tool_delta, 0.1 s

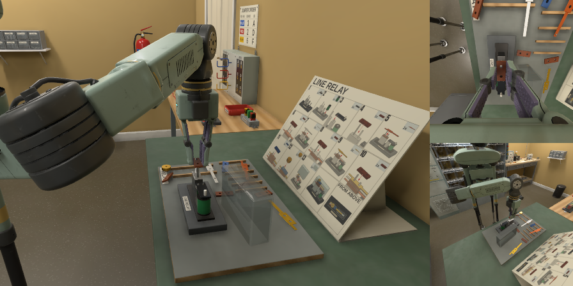R -36 286 645, 0 100 -1, 97 0 23, 17. Base. Camera 1266, 1 37 93, 100 -1 0

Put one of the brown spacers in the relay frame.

R500500506500500500491 B500500500
